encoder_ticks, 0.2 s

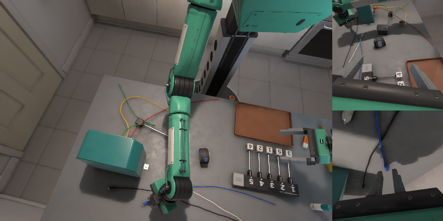R joints 32 12 -5 59 -14 -77 66, 709 -435 832, 21 -44 -87, 90 43 0, 22. L joints 27 24 -32 99 84 -83 101, 519 45 1008, -17 -79 -59, -90 37 -24, 110. Torso joints 798. Base. Camera 691 -404 1662, -42 3 -91, 0 100 3
2407,2180,1990,2719,1892,1168,2800,22,2350,2324,1681,3173,3001,1104,3195,110,798,0,0,2048

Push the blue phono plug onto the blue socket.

2421,2186,1998,2659,1903,1211,2795,22,2350,2324,1681,3173,3001,1104,3195,110,798,0,0,2048
